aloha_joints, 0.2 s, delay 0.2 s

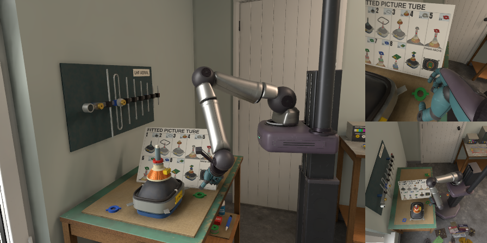R joints -14 73 33 112 89 -78 48, 396 111 71, 51 -9 -85, -16 -99 0, 35, tips 16 13 111, 15 81 112, 6 44 75, -10 40 66, -22 39 59. Torso joints 821. Base. Camera 243 1130 552, 22 -96 -18, -98 -22 -3
[-0.250, 1.272, 0.576, 1.963, 1.560, -1.370, 0.832, 0.36, 0.016, 0.013, 0.111, 0.015, 0.081, 0.112, 0.006, 0.044, 0.075, -0.010, 0.040, 0.066, -0.022, 0.039, 0.059, 0.821, 0.000, 0.000, 0.000]

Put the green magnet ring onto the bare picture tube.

[-0.252, 1.302, 0.567, 1.938, 1.564, -1.364, 0.845, 0.36, 0.015, 0.013, 0.111, 0.015, 0.081, 0.112, 0.006, 0.043, 0.075, -0.010, 0.041, 0.065, -0.021, 0.039, 0.059, 0.821, 0.000, 0.000, 0.000]
